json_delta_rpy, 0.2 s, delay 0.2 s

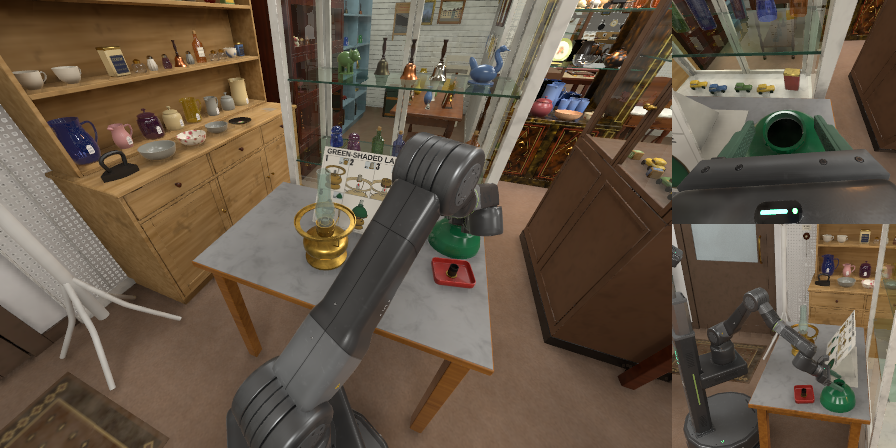R 412 -689 112, 68 -48 -55, -57 -82 0, 85. Camera -89 -34 643, 73 -28 -62, -36 -93 0

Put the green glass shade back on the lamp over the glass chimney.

{"arm": {"position": {"x": -0.3, "y": 0.6, "z": -0.1}, "grip": 0.42}}
